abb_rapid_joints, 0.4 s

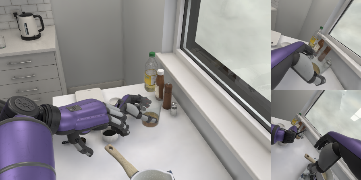R joints 94 31 -83 128 -140 82 -108, 692 -18 292, 34 5 -94, 85 41 33, 101, tips 26 18 218, 37 145 219, 7 146 219, -22 147 213, -48 150 191. L joints 36 16 -37 91 -33 -79 141, 1001 333 84, 90 -9 -42, -10 -99 0, 127, tips 26 -5 218, 37 -158 219, 7 -158 219, -22 -159 213, -48 -162 189. Torso joints 480. Camera 633 -674 934, 23 80 -55, 96 -27 0
T_ROB_R: MoveAbsJ [94.2,31.0,-83.1,127.9,-139.5,82.0,-108.2], vmax, fine, tool0;
T_ROB_R: g_MoveTo 101.1;
T_ROB_R: Set_thumb [26.5,18.3,217.6];
T_ROB_R: Set_index [36.6,145.3,219.4];
T_ROB_R: Set_middle [7.2,145.9,219.3];
T_ROB_R: Set_ring [-21.7,147.0,212.8];
T_ROB_R: Set_little [-48.2,150.1,191.2];
T_ROB_L: MoveAbsJ [36.2,16.1,-37.1,90.6,-32.6,-79.5,141.1], vmax, fine, tool0;
T_ROB_L: g_MoveTo 126.9;
T_ROB_L: Set_thumb [26.3,-5.1,217.9];
T_ROB_L: Set_index [36.6,-158.1,219.4];
T_ROB_L: Set_middle [7.2,-158.4,219.2];
T_ROB_L: Set_ring [-21.7,-159.1,212.7];
T_ROB_L: Set_little [-48.1,-162.2,188.9];
Set_torso [480.0];

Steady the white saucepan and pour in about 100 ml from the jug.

T_ROB_R: MoveAbsJ [94.2,31.0,-83.1,127.9,-139.4,82.0,-108.3], vmax, fine, tool0;
T_ROB_R: g_MoveTo 101.5;
T_ROB_R: Set_thumb [26.6,18.0,217.6];
T_ROB_R: Set_index [36.6,145.8,219.4];
T_ROB_R: Set_middle [7.1,145.3,219.2];
T_ROB_R: Set_ring [-21.8,147.0,212.7];
T_ROB_R: Set_little [-47.7,150.0,191.6];
T_ROB_L: MoveAbsJ [36.3,15.9,-37.0,90.3,-32.5,-79.3,140.9], vmax, fine, tool0;
T_ROB_L: g_MoveTo 125.3;
T_ROB_L: Set_thumb [26.3,-6.1,217.9];
T_ROB_L: Set_middle [7.2,-157.9,219.2];
T_ROB_L: Set_ring [-21.7,-158.8,212.7];
T_ROB_L: Set_little [-48.1,-162.2,189.2];
